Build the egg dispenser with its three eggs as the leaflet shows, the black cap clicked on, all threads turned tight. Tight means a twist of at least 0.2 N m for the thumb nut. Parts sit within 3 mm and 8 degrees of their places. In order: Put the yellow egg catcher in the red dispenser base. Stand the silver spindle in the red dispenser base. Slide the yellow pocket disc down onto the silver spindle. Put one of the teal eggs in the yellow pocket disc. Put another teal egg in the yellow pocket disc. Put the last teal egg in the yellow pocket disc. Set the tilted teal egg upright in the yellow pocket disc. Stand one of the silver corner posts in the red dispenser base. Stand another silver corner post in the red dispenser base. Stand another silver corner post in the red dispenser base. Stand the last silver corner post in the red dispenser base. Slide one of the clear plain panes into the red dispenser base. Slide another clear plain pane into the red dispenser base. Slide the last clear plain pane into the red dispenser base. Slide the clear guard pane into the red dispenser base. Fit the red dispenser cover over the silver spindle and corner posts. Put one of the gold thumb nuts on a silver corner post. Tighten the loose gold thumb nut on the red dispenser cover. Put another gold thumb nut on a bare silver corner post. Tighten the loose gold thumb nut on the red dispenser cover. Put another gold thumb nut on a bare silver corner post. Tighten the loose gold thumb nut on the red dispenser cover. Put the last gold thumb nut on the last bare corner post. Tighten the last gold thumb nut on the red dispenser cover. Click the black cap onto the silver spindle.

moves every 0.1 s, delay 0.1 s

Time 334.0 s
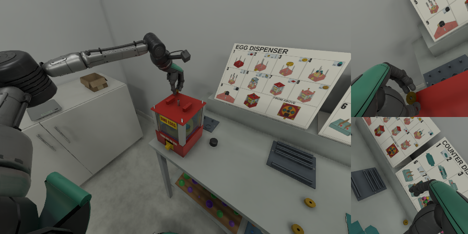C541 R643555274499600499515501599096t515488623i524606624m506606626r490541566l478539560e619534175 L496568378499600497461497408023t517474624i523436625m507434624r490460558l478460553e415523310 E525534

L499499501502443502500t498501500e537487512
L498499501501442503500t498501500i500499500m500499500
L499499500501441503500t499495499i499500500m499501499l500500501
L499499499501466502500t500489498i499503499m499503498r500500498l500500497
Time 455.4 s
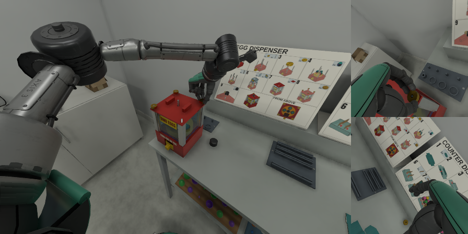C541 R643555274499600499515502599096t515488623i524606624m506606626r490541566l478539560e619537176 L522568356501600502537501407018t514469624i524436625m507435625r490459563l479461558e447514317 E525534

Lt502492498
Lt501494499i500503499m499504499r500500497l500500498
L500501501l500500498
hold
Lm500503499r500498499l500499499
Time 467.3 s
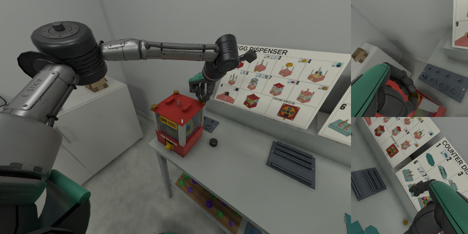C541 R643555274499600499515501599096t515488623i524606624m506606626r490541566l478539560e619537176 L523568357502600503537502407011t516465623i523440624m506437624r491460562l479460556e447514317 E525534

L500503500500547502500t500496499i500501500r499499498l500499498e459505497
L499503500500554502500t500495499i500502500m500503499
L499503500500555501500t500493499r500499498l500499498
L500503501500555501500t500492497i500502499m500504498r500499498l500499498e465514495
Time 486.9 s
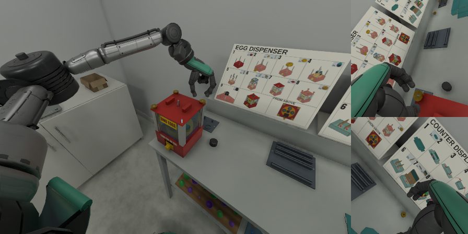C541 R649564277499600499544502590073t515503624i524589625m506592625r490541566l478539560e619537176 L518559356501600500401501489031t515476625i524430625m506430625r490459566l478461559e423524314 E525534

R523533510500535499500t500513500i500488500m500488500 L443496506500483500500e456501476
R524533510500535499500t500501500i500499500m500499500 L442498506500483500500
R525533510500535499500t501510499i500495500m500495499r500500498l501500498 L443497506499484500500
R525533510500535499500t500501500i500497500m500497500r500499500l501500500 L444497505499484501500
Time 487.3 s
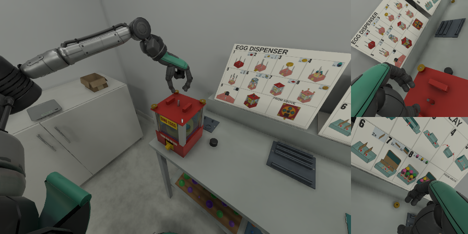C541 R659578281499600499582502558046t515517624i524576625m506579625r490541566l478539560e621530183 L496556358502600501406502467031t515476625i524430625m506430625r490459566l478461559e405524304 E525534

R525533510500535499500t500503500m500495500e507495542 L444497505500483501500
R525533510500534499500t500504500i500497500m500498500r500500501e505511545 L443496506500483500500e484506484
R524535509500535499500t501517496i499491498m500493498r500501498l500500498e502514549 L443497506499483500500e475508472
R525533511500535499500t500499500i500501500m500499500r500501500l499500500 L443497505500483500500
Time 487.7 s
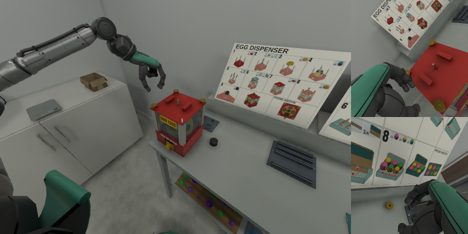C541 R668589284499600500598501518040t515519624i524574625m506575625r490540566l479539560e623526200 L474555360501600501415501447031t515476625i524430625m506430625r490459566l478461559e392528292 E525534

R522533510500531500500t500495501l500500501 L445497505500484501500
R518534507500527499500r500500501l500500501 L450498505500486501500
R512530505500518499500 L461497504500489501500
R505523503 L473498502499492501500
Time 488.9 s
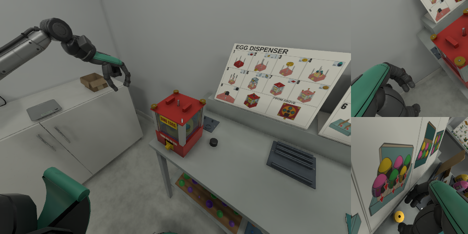C541 R680613289500600500592500460039t515520625i524574625m506574625r490541566l479539560e619536227 L441553362501600500438501421031t515476625i524430625m506430625r490459566l478461559e383534278 E525534

R500517500
R500517500500499499500
R500515499
R500511499
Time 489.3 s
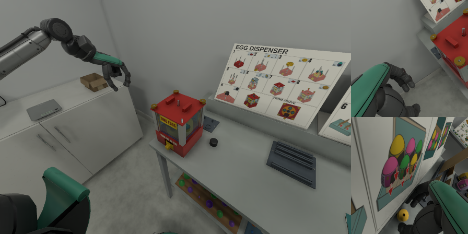C541 R680619290500600500592500461039t515520625i524574625m506574625r490541566l479539560e618539229 L441553362501600500438501421031t515476625i524430625m506430625r490459566l478461559e383534278 E525534

R500506500
hold
hold
Rt500504500i500497500m500498500
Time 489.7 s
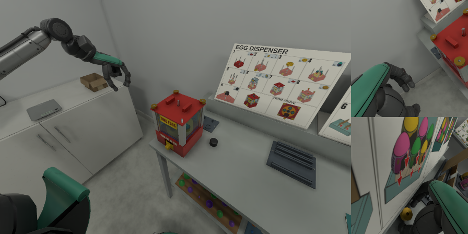C541 R680622289501600500592499461039t515520625i524574625m506574625r490541566l479539560e618540230 L441553362501600500438501421031t515476625i524430625m506430625r490459566l478461559e383534278 E525534

Rt500506500i500495500m500495500
Rt500506500i500495500
Rt500505500i500495500m500495500
Rt500505500i500495500m500495500
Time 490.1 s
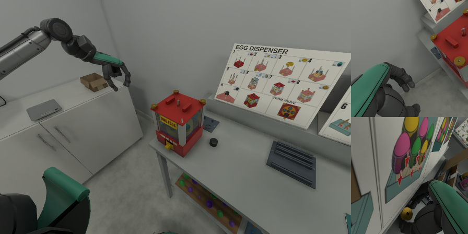C541 R680622289501600500592499461030t515525625i524570625m506570625r490541566l479539560e618540230 L441553362501600500438501421031t515476625i524430625m506430625r490459566l478461559e383534278 E525534

Rt500505500i500495500m500495500
Rt500505500i500495500m500495500
Rt499500500i500495500m500501500
Rt500502500i500499500m500499500
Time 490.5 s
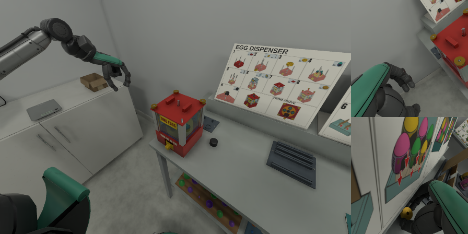C541 R680622289501600500592499461021t515529625i524564626m506565626r490541566l479539560e618540230 L441553362501600500438501421031t515476625i524430625m506430625r490459566l478461559e383534278 E525534

Rt501513496i499495498m500494498r500500499l500500499
Rt502522493i499492497m500490496r500500497l501500497
Rt502522492i499491497m500490496
Ri498490497m499489496r500500497l501501497
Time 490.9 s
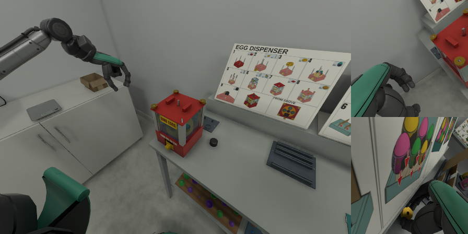C541 R680622289501600500592499461018t516531624i524563625m506565625r490541564l479539558e618540230 L441553362501600500438501421031t515476625i524430625m506430625r490459566l478461559e383534278 E525534

Rr500500497l501500498
Rl500500498
Rt501519494m500488495r500500497l500500498
hold
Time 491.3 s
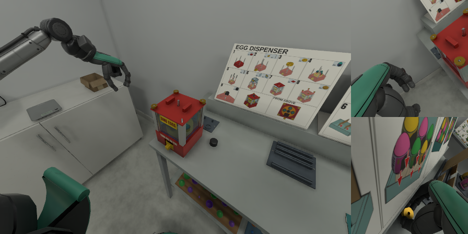C541 R680622289501600500592499461016t516533624i523562625m505566626r490540561l479539555e618540230 L441553362501600500438501421031t515476625i524430625m506430625r490459566l478461559e383534278 E525534

R500498499r500500497l500501498
R500490499
R499479500e503488495
R497466501500498500500i499492497r499501498l500501498e504480488
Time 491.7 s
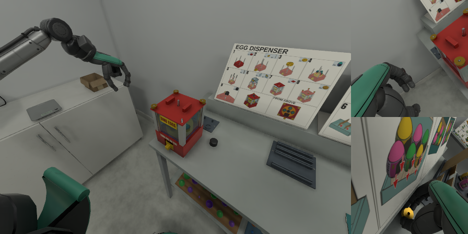C541 R680621289501600500592499461016t516532624i523561625m506565625r491540558l479540553e618540229 L441553362501600500438501421031t515476625i524430625m506430625r490459566l478461559e383534278 E525534

R491459501500494500500e507478482
R477463504500485500500t501521492m500488495e508479470
R462471508500475500500t501523491i499490497m500487494r500502499e508483464
R453479510499469500500t501526490i498489497m500485494e506489464
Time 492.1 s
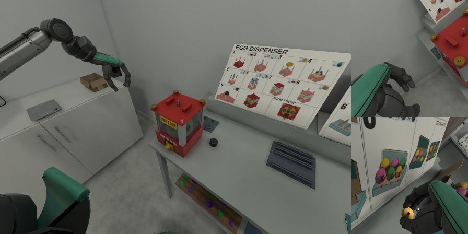C541 R673605291501600501597499476016t516532624i523561625m506565625r490541556l478541551e621531221 L441554363501600500438501421031t515476625i524430625m506430625r490459566l478461559e383534278 E525534

R449485511499467501500t501527489i498488496m499484493e504494468
R448487511499466501500e503498472
R447488511500465501500t502527489e501499475
R447488512500465501500e501499479
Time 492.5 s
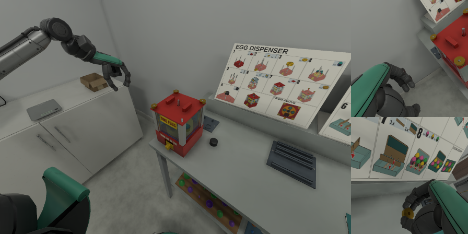C541 R652597295501600500597499523015t515533624i524560625m505565625r490543556l478541551e623527207 L441553362501600500438501421031t515476625i524430625m506430625r490459566l478461559e383533278 E525534

R448486512500465501500
R448490511499465501500
R448486513500465501500
R448487512500465501500
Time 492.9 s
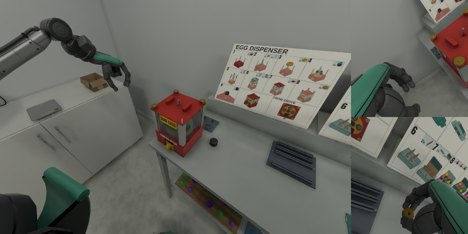C541 R632593299500600499578500563015t515533624i524560625m505565625r490543556l478541551e623527200 L441553362501600500438501421031t515476625i524430625m506430625r490459566l478461559e383534278 E525534

R448487512500466501500e500496500
R448487512500466501500e500494505
R447487512500465500500e500493509
R447488512500465501500e499492513 Le500500500
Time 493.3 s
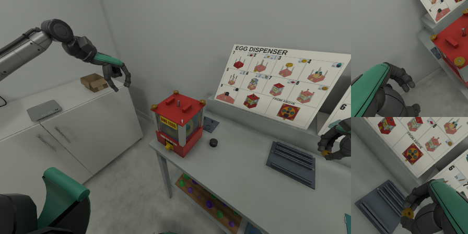C541 R608587305501600499532501595015t515533624i524560625m505565625r490543556l478541551e623527200 L441554363501600500438501421031t515476625i524430625m506430625r490459566l478461559e383534278 E525534

R447487513500465501500e498489518
R448487513500465501500
R448487513500465501500
R448486513500465501500
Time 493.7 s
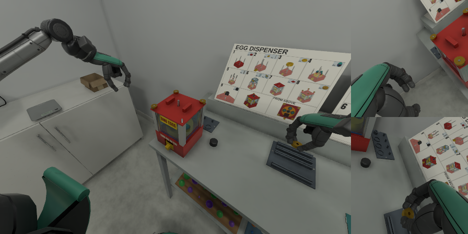C541 R585581309501600499482502598015t515533624i524560625m505565625r490543556l478541551e622522207 L441554362501600500438501421031t515476625i524430625m506430625r490459566l478461559e383534278 E525534

R448486512500465501500
R448487513500466501500
R447487513500466501500e488497543
R447487513500465501500e484497544
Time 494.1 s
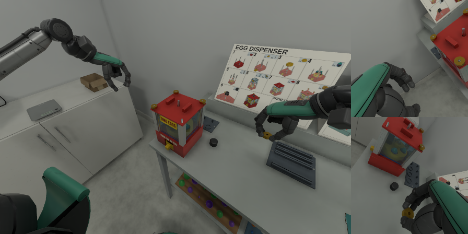C541 R566576314502600499442502581015t515533624i524560625m505565625r490543556l478541551e620520221 L441553363501600500438501421031t515476625i524430625m506430625r490459566l478461559e383534278 E525534

R448487513500465501500e479499547
R448487513499466501500t501526490
R448486512500466501500
R448487512500466500500
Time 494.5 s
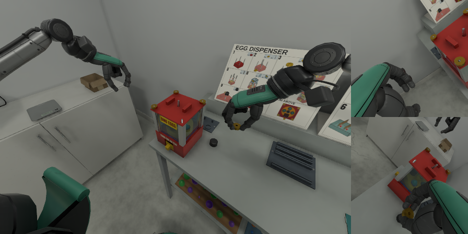C541 R541570319502600498407502537015t515533624i524560625m505565625r490543556l478541551e611520241 L441554363501600500438501421031t515476625i524430625m506430625r490459566l478461559e383534278 E525534

R448487512500466500500e456503547
R448487513500466500500e447501546
R449487512500466500500e440501542
R451487511500468500500e434500536
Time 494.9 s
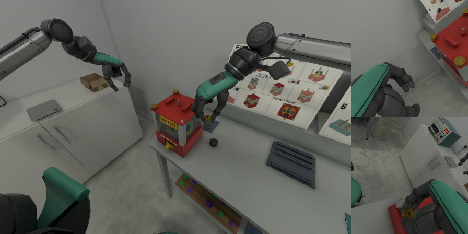C541 R519565324502600499401502487015t515533624i524560625m505565625r490543556l478541551e592521261 L441554362501600500438501421031t515476625i524430625m506430625r490459566l478461559e383534278 E525534

R455489511500471500500e431499527
R466496508500478501500
R477505504500485500500
R490511503501493500500
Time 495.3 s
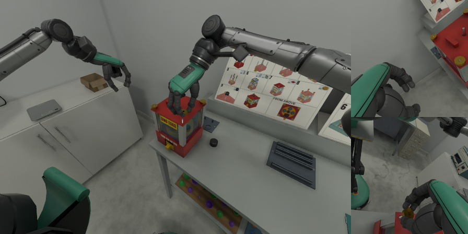C541 R503562328502600499412501453015t515533624i524560625m505565625r490543556l478541551e565522272 L441554363501600500438501421031t515476625i524430625m506430625r490459566l478461559e383534278 E525534

R498514501t501519493i499493497m501487494
R502510500t500518494i499494498
R501503500
Rm500487495
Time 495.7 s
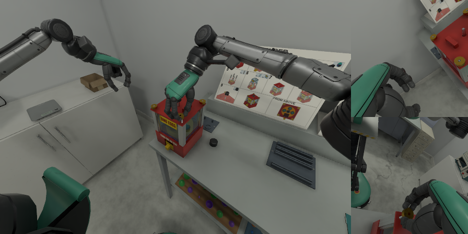C541 R500567328501600500415501447016t515532624i524560625m506565625r490543556l478541551e560525274 L441554363501600500438501421031t515476625i524430625m506430625r490459566l478461559e383534278 E525534

hold
hold
R502501500502500502500t502520493
R504501500503500504500
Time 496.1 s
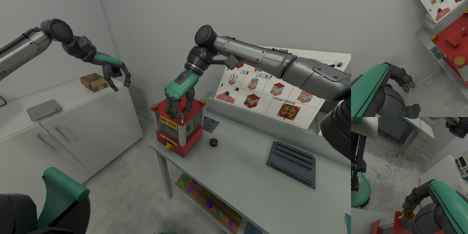C541 R500567328501600500415501448016t514532624i524560625m507565625r490543556l478541551e560525274 L441554363501600500438501421031t515476625i524430625m506430625r490459566l478461559e383534278 E525534

R504501499503500504500
hold
R499499500500500500500
R499499500
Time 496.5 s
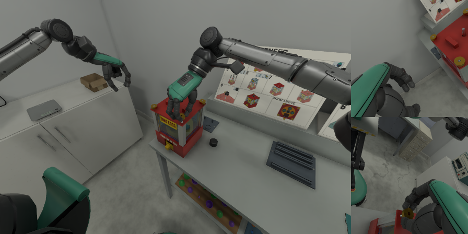C541 R501567328497600503415499448016t514532624i524560625m507566625r490543556l478541551e565526273 L441554363501600500438501421031t515476625i524430625m506430625r490459566l478461559e383534278 E525534

hold
Rt503519493
R501501499501500501500
R501503499501500502500
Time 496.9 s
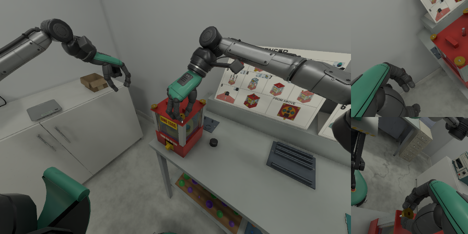C541 R501567328498600503415500448016t514532624i524560625m507565625r490543556l478541551e565526273 L441554363501600500438501421031t515476625i524430625m506430625r490459566l478461559e383534278 E525534

R501504499
R500504500
R500503500
hold
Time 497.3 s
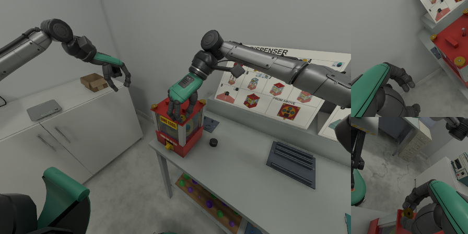C541 R502569328496600504415498448016t516532624i524560625m507565625r490543556l478541551e566527273 L441554363501600500438501421031t515476625i524430625m506430625r490459566l478461559e383534278 E525534

hold
hold
R500502500
R500505500
